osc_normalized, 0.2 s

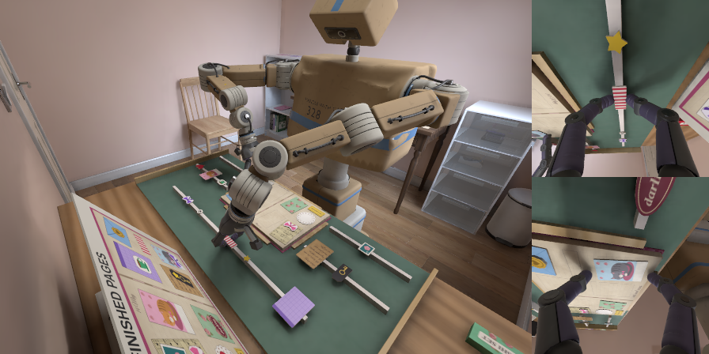R 293 -122 44, -5 42 -91, -99 -11 0, 83, tips 0 -51 146, 0 49 147. L 548 34 35, 0 -42 -91, 100 -1 0, 15, tips 0 16 146, 0 -16 146. Base. Camera 798 448 524, -58 -63 -52, -74 67 2

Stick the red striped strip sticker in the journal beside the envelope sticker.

[0.100, 0.012, 0.036, 0.007, -0.025, -0.001, -0.31, 0.000, 0.000, 0.000, 0.000, 0.000, 0.000, 0.000, 0.000, 0.000, 0.000, 0.000, 0.000, 1.00, 0.000, 0.000, 0.000, 0.000, 0.000, 0.000, 0.000, 0.000, 0.000]
